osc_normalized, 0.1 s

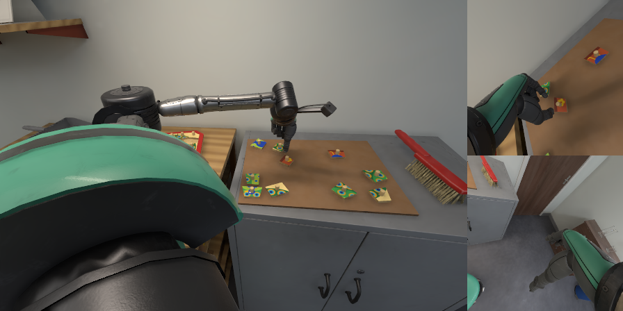R 320 -301 1204, 0 0 -100, 100 0 0, 96, tips 15 -12 123, 21 106 124, 4 106 125, -13 107 122, -28 104 102. L 478 474 982, -1 0 -100, -72 -70 0, 15, tips 15 -26 124, 15 -68 126, 6 -43 74, -10 -40 66, -22 -39 59. Base. Head 60 35. Camera 79 76 1359, 36 71 -60, 86 -50 -7

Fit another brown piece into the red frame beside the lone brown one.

[0.000, 0.000, 0.000, 0.000, 0.000, 0.000, -1.00, 0.000, 0.000, 0.000, 0.000, 0.000, 0.000, 0.000, 0.000, 0.000, 0.000, 0.000, 0.000, 0.000, 0.000, 0.000, 0.005, -0.004, -0.043, 0.000, 0.000, 0.000, 0.69, 0.000, 0.000, 0.000, 0.000, 0.000, 0.000, 0.000, 0.000, 0.000, 0.000, 0.000, 0.000, 0.000, 0.000, 0.000, 0.000, 0.000, 0.000, 0.000, 0.000]
